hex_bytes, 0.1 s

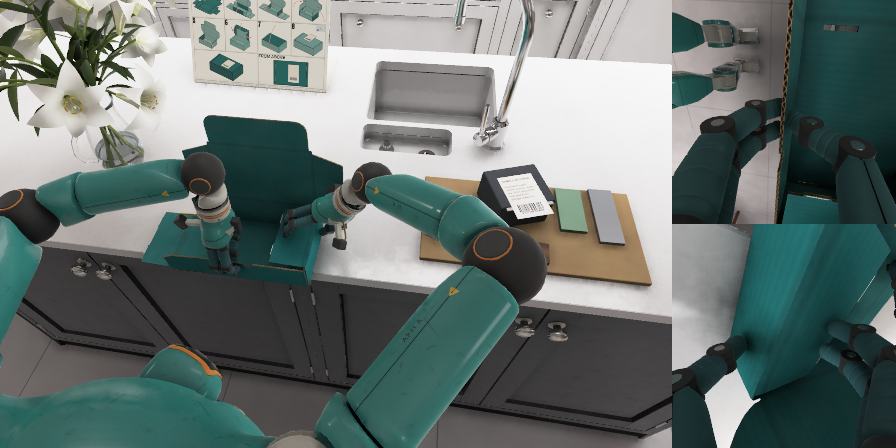R -97 758 560, -57 80 19, -81 -52 -27, 68, tips 0 -42 146, 12 46 146, -12 40 146. L -250 763 481, -1 99 -14, 16 14 98, 0, tips 0 9 145, 12 -5 146, -12 -5 146. Base. Camera 824, -4 80 60, 100 5 0

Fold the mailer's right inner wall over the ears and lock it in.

83680F8128187F98AC72C800800800800800800800800800800800800800800800FFF800800800800800800800800800800800800
